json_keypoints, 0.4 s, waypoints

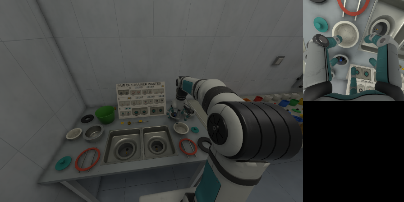R 523 -69 993, -1 0 -100, 63 78 -1, 98, tips 0 -57 147, 54 -18 146, 33 46 147, -33 46 147, -54 -18 147. Base. Camera 29 175 1482, 82 -10 -57, -13 -99 0
{"arm": {"points": [523.3, -68.9, 1112.7, 485.5, -114.8, 993.0, 559.8, -23.4, 992.4], "thumb": [0.0, -57.2, 146.7], "index": [54.0, -17.9, 146.5], "middle": [33.4, 45.7, 146.7], "ring": [-33.2, 46.0, 146.6], "little": [-53.6, -17.7, 146.8]}, "base": [0.0, 0.0, 0.000]}

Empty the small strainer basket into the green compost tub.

{"arm": {"points": [633.1, -81.2, 1061.8, 599.8, -130.4, 942.0, 666.4, -33.2, 941.6], "index": [54.0, -18.0, 146.4], "middle": [33.1, 45.9, 146.4], "ring": [-33.2, 46.1, 146.4], "little": [-53.9, -17.9, 146.8]}, "base": [-0.1, -0.1, 0.000]}
